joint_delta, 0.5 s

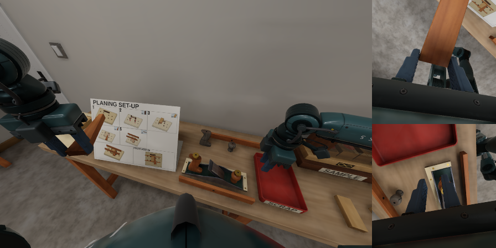R joints 96 72 -103 127 -93 82 -15, 352 -280 153, 1 1 -100, -95 32 0, 25. L joints 130 74 -109 131 -69 98 -114, 311 283 292, 0 0 -100, 16 -99 0, 48. Torso joints 475. Base. Head 0 41. Camera 114 0 551, 75 0 -66, 0 -100 0

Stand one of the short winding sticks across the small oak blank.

R500502500501500500499500 L501500501501500500502490 B520561500
